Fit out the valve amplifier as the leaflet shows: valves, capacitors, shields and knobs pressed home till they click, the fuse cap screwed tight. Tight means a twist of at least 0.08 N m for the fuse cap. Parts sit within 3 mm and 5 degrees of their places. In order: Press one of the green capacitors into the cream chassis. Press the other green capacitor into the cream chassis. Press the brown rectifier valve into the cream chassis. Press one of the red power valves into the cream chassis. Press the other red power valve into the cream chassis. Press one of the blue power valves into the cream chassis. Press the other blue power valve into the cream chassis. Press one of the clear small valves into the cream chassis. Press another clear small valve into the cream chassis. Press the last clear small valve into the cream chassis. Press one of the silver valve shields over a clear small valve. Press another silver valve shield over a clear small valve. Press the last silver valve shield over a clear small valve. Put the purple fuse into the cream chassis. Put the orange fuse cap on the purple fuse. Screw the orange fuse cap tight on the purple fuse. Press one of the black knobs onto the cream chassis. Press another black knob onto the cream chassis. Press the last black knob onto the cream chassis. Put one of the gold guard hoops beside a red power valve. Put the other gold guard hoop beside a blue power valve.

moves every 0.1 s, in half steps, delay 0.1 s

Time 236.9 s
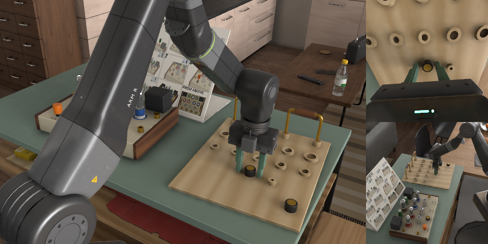C530 R543648448500600500589500455044e492520413

hold
R498498499500500500473
hold
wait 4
R492482500
R479466505
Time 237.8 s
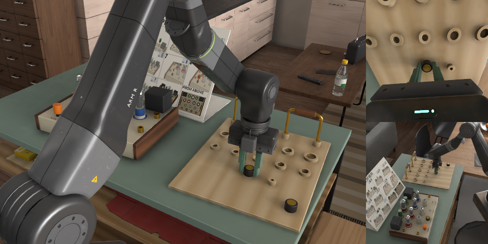C530 R542647448500600500589500455027e491520413

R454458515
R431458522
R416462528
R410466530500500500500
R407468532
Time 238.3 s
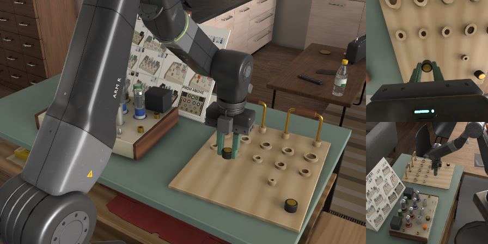C530 R526637454500600500589500455027e480513410

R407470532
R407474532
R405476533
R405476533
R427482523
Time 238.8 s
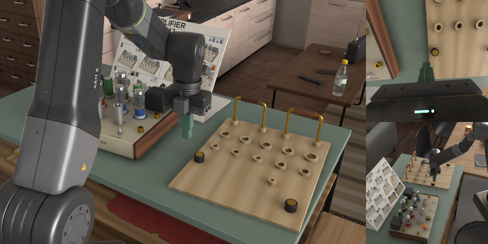C530 R501630464500600500589499455000e465508408

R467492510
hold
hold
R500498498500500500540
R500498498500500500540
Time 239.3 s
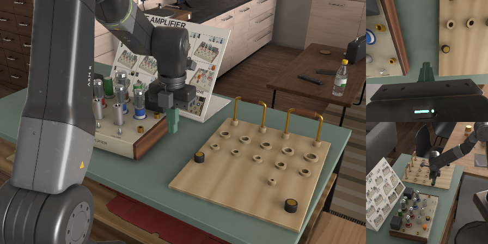C530 R494628466500600500589500455000e460507407

R500498498500500500540
R500500498500500500540
R500500498500500500540
R500500498500500500524
hold
